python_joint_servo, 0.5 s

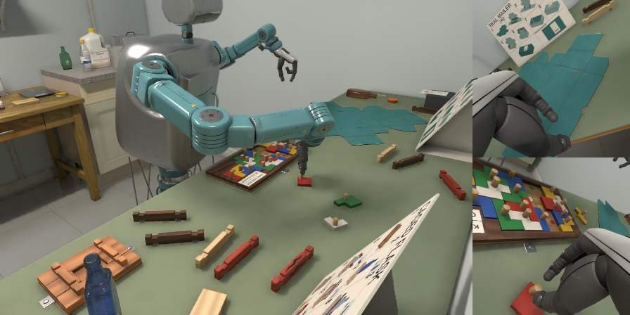R joints 85 35 -74 75 109 -79 -72, 544 -144 829, 0 -1 -100, -30 96 -1, 9, tips 15 30 124, 16 63 125, 6 44 74. L joints 143 111 -103 133 82 -83 22, 380 440 974, 0 0 -100, -100 0 0, 12, tips 15 -27 125, 15 -66 126, 6 -44 74. Torso joints 202. Base. Camera 657 -1071 1310, -30 85 -43, 95 32 -3
right.servo_j([1.488, 0.604, -1.296, 1.311, 1.904, -1.377, -1.254])
right.gripper.move(0.009)
right.move_thumb(0.015, 0.030, 0.124)
right.move_index(0.016, 0.063, 0.125)
right.move_middle(0.006, 0.044, 0.074)
left.servo_j([2.489, 1.945, -1.802, 2.317, 1.430, -1.444, 0.384])
left.gripper.move(0.012)
left.move_thumb(0.015, -0.027, 0.125)
left.move_index(0.015, -0.066, 0.126)
left.move_middle(0.006, -0.044, 0.074)
torso.move(0.202)
base.move(0.000, 0.000, 0.000)

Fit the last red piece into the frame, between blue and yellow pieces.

right.servo_j([1.452, 0.595, -1.300, 1.292, 1.886, -1.354, -1.282])
right.gripper.move(0.000)
right.move_thumb(0.015, 0.036, 0.124)
right.move_index(0.016, 0.055, 0.125)
right.move_middle(0.006, 0.044, 0.075)
left.gripper.move(0.013)
left.move_index(0.015, -0.066, 0.125)
left.move_middle(0.007, -0.044, 0.075)
